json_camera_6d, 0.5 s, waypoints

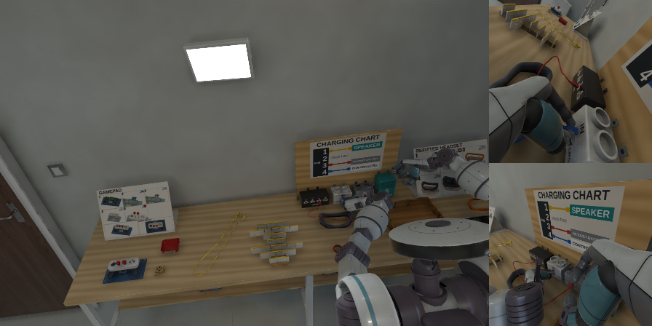R 809 96 1712, -43 83 34, -49 -54 69, 12, tips 24 35 133, 26 81 136, 9 54 92. L 584 213 1912, -12 -9 99, 89 -45 7, 0, tips 15 -46 152, 25 -72 155, 8 -56 79. Base. Camera 2186, -12 -81 -57
{"right": {"position": [0.809, 0.096, 1.712], "rotation": [-0.756, -0.131, -0.641, -0.490, -0.536, 0.688], "gripper": 0.012, "thumb": [0.024, 0.035, 0.133], "index": [0.026, 0.081, 0.136], "middle": [0.009, 0.054, 0.092]}, "left": {"position": [0.584, 0.213, 1.912], "rotation": [-0.436, -0.890, -0.133, 0.891, -0.447, 0.071], "gripper": 0.000, "thumb": [0.015, -0.046, 0.152], "index": [0.025, -0.072, 0.155], "middle": [0.008, -0.056, 0.079]}, "base": [0.000, 0.000, 0.000]}

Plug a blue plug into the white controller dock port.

{"right": {"position": [0.809, 0.097, 1.714], "rotation": [-0.756, -0.132, -0.641, -0.490, -0.535, 0.689], "gripper": 0.013, "thumb": [0.024, 0.035, 0.133], "index": [0.026, 0.081, 0.136], "middle": [0.009, 0.054, 0.092]}, "left": {"position": [0.584, 0.217, 1.908], "rotation": [-0.391, -0.911, -0.134, 0.913, -0.402, 0.071], "gripper": 0.000, "thumb": [0.023, -0.064, 0.146], "index": [0.028, -0.050, 0.147], "middle": [0.008, -0.056, 0.079]}, "base": [0.000, 0.000, 0.000]}
